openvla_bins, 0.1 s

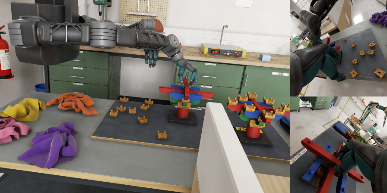R 206 -58 1249, -6 96 29, 99 9 -8, 16, tips 14 30 124, 24 61 125, 6 61 126, -11 43 56. L 23 -186 1407, -7 94 34, -36 -34 87, 60, tips 15 -9 125, 24 -84 126, 6 -85 125, -10 -40 66. Base. Camera 549, 7 -94 -34

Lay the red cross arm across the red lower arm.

128 130 129 128 128 128 2 128 128 128 128 128 128 128 128 128 128 128 128 128 128 128 128 128 128 160 128 128 128 128 128 128 128 128 128 128 128 128 128 128 128
